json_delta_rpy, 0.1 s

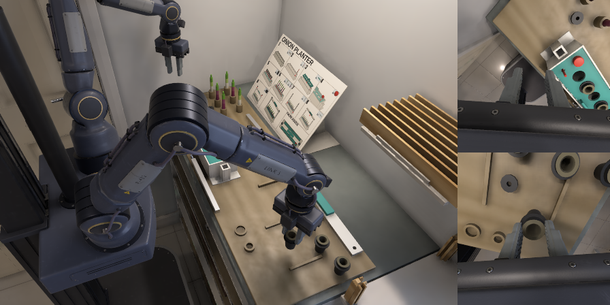R 478 -358 108, 0 0 -100, 38 -93 0, 31. L 382 361 214, -1 0 -100, 69 -72 0, 32. Base. Camera 144 -745 854, 28 67 -69, 93 -38 0

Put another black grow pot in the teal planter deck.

{"right": {"position": {"x": -3.1, "y": 22.9, "z": 3.2}, "rotation": {"roll": 0.0, "pitch": 0.2, "yaw": 1.9}, "grip": 0.01}}
